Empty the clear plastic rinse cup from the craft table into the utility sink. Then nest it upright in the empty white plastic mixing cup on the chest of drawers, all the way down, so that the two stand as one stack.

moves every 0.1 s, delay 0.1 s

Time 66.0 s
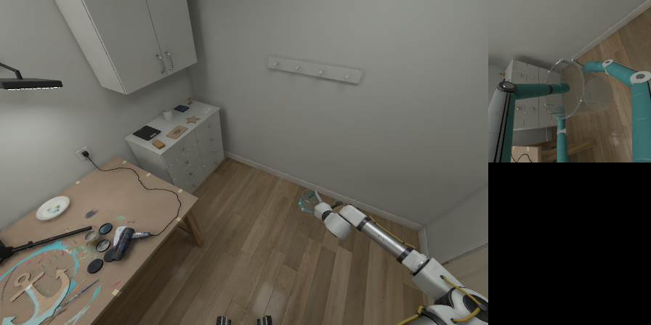C545 R589717400490554584504584446048t500494691i544506699m459506699e644652268 E500545

B522477499
B520480500
B518483500
B515485500
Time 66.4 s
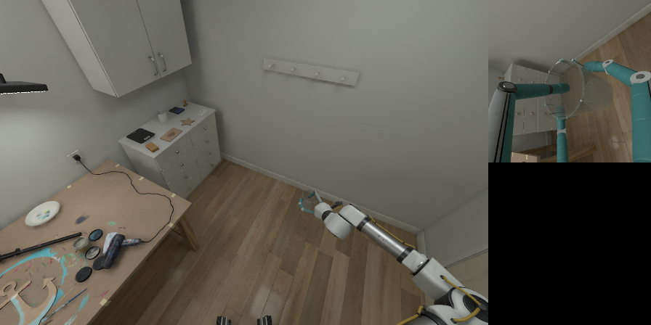C545 R589717400490554584504584446048t500494691i544506699m459506699e644652268 E500545

B513487500
B510490500
B508492499
B505495500
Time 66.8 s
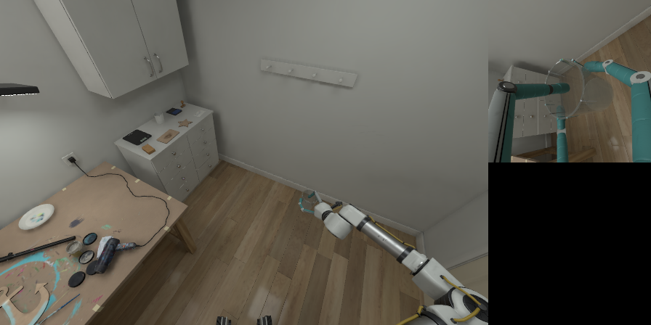C545 R589717400490554584504584446048t500494691i544506699m459506699e644652268 E500545

hold
hold
hold
hold
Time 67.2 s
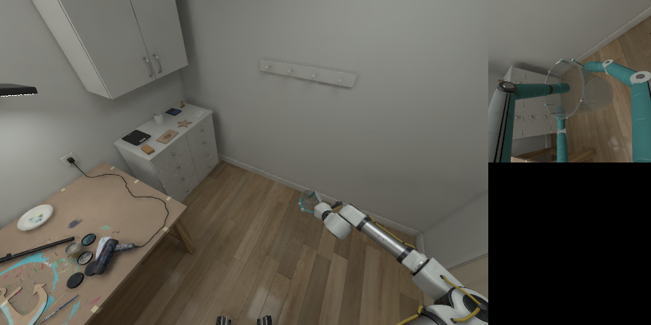C545 R589717400490554584504584446048t500494691i544506699m459506699e644652269 E500545

hold
hold
hold
hold
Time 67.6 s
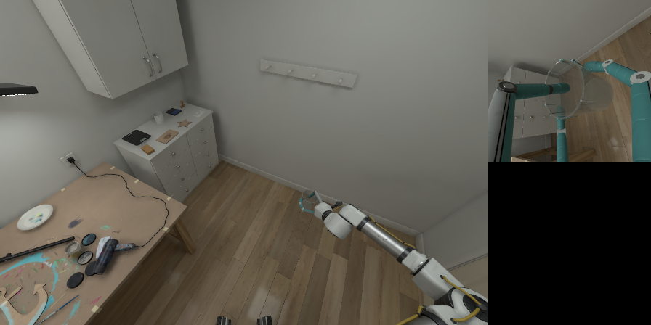C545 R590717400490554584504584446048t500494691i544506699m459506699e645652269 E500545

hold
hold
hold
hold
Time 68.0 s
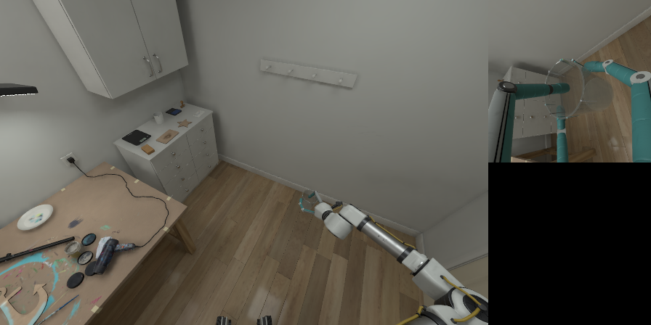C545 R590717400490554584504584446048t500494691i544506699m459506699e645652269 E500545

hold
hold
B502500501
B505499503
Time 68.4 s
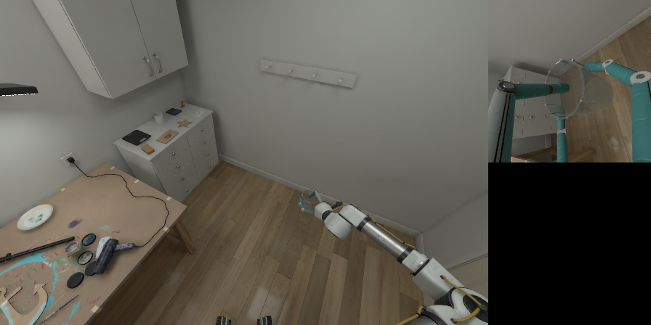C545 R590717401490554584504584446048t500494691i544506699m459506699e645652269 E500545

B509497505
B513495507
B518494510
B522494512
